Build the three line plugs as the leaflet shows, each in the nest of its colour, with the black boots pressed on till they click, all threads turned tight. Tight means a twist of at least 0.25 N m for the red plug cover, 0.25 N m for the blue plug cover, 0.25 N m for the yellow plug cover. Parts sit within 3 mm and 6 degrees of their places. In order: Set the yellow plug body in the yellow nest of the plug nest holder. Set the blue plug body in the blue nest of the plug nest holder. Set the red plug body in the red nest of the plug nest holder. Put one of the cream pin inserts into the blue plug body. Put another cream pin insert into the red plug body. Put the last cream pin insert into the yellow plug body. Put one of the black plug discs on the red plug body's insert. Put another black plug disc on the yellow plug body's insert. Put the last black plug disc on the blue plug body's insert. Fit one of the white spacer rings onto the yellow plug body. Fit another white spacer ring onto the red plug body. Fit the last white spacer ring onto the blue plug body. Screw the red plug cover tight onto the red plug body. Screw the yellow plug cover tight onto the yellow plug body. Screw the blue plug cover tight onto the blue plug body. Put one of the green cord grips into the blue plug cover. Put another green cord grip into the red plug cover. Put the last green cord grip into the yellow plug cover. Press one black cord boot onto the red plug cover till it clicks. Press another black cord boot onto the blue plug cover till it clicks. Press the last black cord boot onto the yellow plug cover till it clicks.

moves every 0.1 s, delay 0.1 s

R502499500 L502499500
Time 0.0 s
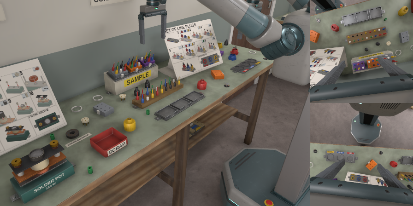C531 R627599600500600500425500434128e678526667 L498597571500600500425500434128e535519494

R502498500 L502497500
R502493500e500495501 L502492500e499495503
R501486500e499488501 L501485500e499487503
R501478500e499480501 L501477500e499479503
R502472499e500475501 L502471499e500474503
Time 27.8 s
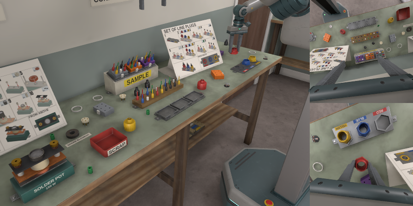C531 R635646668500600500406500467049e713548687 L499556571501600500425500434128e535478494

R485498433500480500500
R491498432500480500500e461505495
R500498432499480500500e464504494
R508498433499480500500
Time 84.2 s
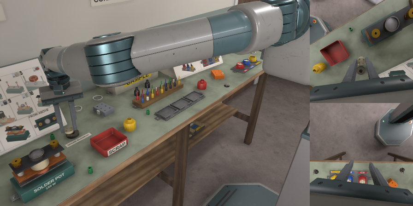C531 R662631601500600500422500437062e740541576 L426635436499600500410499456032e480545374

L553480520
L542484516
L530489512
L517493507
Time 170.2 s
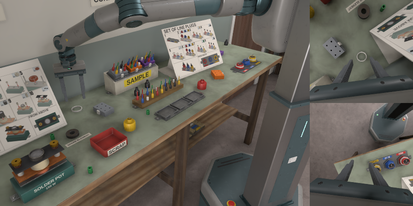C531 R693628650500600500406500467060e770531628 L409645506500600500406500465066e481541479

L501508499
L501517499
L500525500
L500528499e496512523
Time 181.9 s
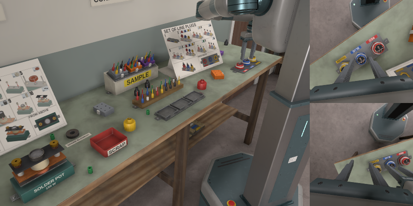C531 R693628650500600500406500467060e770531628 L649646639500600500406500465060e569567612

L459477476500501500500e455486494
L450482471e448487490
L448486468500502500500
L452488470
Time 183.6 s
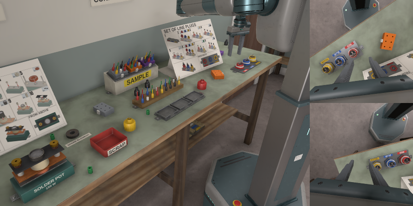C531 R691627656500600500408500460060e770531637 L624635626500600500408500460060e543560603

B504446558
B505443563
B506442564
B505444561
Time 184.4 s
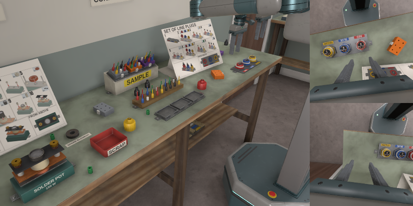C531 R680628688500600500427500431060e759531696 L626636636500600500428500431060e557560586

B500486516
hold
hold
hold
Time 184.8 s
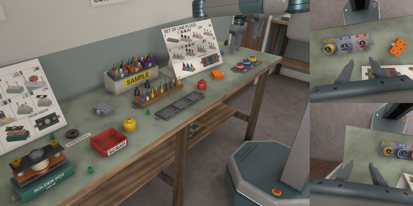C531 R677628691500600500430500428060e755531705 L626636637500600500430500428060e560560583

hold
hold
hold
hold
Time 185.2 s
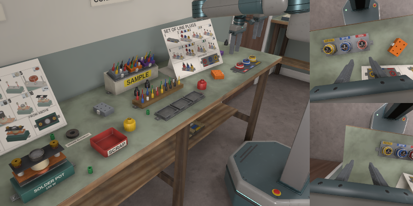C531 R677628691500600500430500428060e756531705 L626636637500600500430500428060e560560583

L499499498
hold
hold
hold
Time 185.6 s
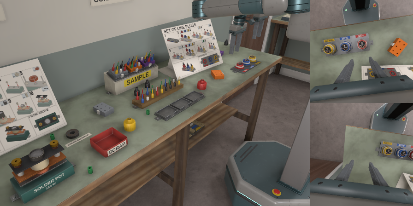C531 R677628691500600500430500428060e756531705 L626636637500600500430500428060e560560583

L496500494500500500508
L491500487
L481501475
L472502463
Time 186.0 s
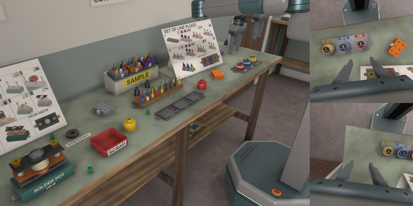C531 R677628691500600500430500428060e756531705 L624636635500600500430500428068e559560582

L463504453
L458505447
L456505443e466495437
L455505442
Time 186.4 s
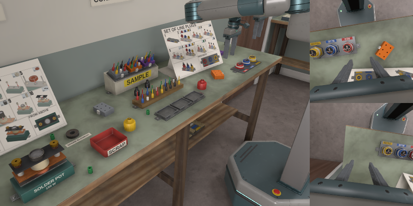C531 R677628691500600500430500428060e756531705 L613637621500600500430500428068e550560568

L455504442
L455505442
L454505442
L454505442e484490422
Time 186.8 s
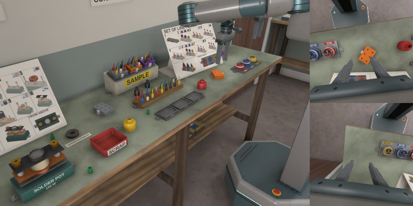C531 R677628691500600500430500428060e756531705 L599639605500600500430500428068e540558545

L454505441e489488421
L454504442e494487421
L455504442e499487421
L455505442
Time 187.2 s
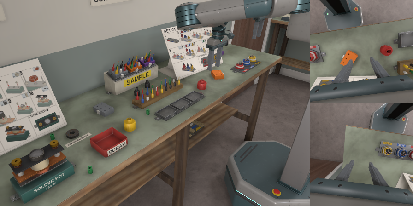C531 R677628691500600500430500428060e756531705 L582641584500600500430500428068e535555519

L458505445
L461504450
L470503460
L479502472
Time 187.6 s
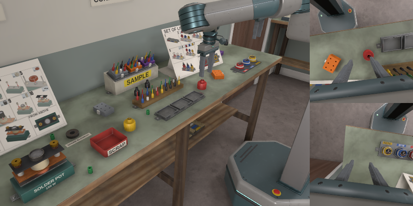C531 R677628690500600500430500428060e756531705 L569642567500600500430501428068e537551494

L488501484
hold
hold
hold
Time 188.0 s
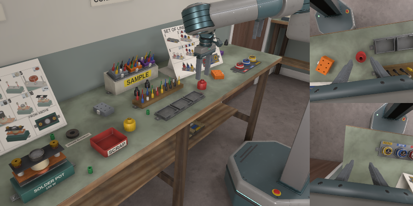C531 R677628691500600500430500428060e756531705 L564643562500600500430500428068e539550484

hold
hold
hold
L501499500
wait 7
L502503499
L503509499
L504518499
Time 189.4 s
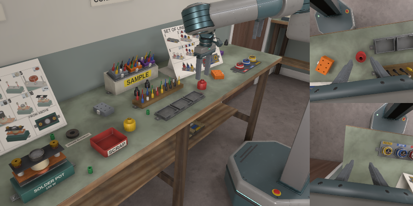C531 R677628691500600500430500428060e756531705 L564643562500600500430500428068e539550485

L503525499
L503528499e499511508
L501527499
L501521499
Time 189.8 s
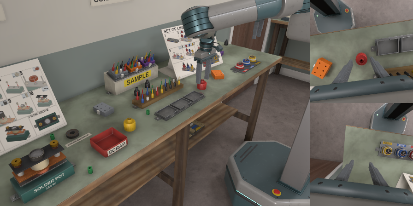C531 R677628691500600500430500428060e756531705 L565650562500600500430500428068e539553486

L501515499
hold
hold
hold
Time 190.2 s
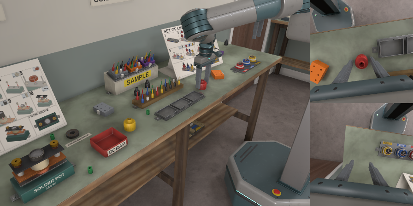C531 R677628691500600500430500428060e756531705 L566656562500600500430500428068e539556488

hold
L500500499500500500476
hold
hold
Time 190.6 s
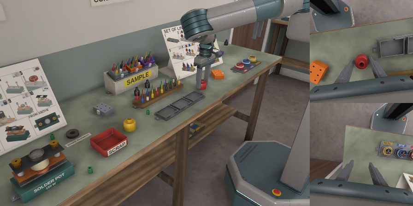C531 R677628691500600500430500428060e756531705 L565657562500600500430500428049e539556488

L501499499
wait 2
L501493499
L501485500
L501471501
L505462504500499500500
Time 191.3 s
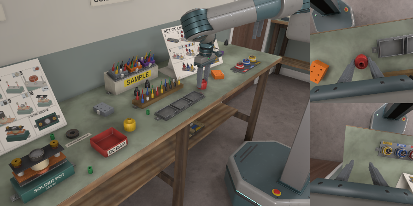C531 R677628691500600500430500428060e756531705 L566656562500600500430500428049e539555487

L518463515500495500500
L531473527500490500500e490497537
L543483538500486500500
L549491544500484500500
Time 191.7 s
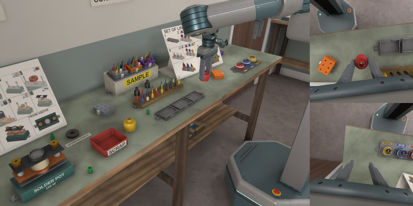C531 R677628690500600500430500428060e756531705 L570644566500600500434500425049e538552491

L552495547500483500500
L554497547500483500500
L554497547501483499500e506521580
L554497547501483499500e510519579
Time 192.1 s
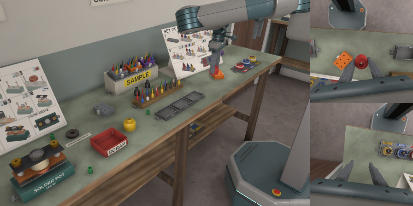C531 R677628691500600500430500428060e756531705 L584642579500600500447500415049e536558514

L554497547501482499500
L554497547500482500500
L554497547501482500500
L554497547501483500500
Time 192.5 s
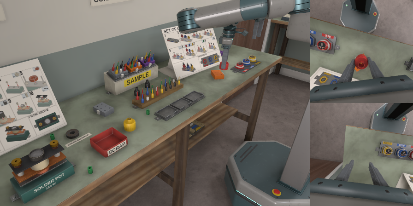C531 R677628691500600500430500428060e756531705 L603641596500600500467500406049e540564540

L554497547501483500500e534517570
L553497546501483500500e537514567
L550497544501484500500e538512560
L545497540501485500500e536511551
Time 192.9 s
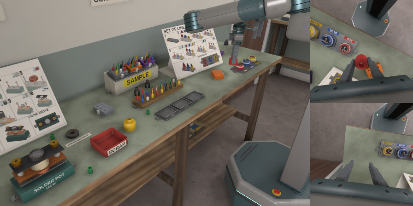C531 R677628691500600500430500428060e756531705 L620641611500600500486500401049e551570564

L536498531501489499500e530508538
L525498521501492499500
L514498511
hold
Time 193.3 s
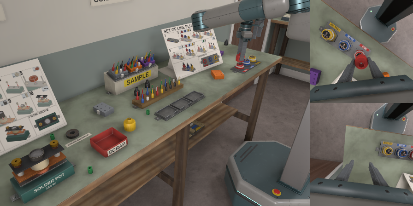C531 R677628691500600500430500428060e756531705 L633640623500600500500500400049e561573578

hold
hold
hold
hold
hold
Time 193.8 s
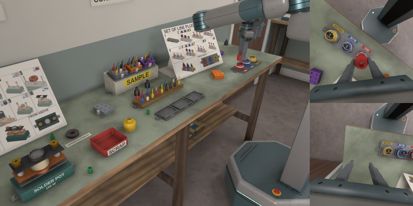C531 R677628691500600500430500428060e756531705 L635640624501600500501500400049e562574579

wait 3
L500505499500500501500
L500510498
L501516498
L500517499
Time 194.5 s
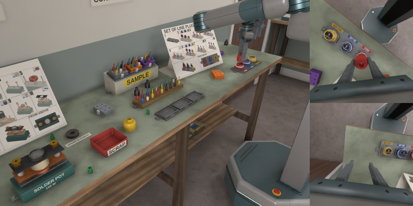C531 R677628691500600500430500428060e756531705 L635642624500600500501500400049e563574579

L500516499
L500513499
L500508499
hold
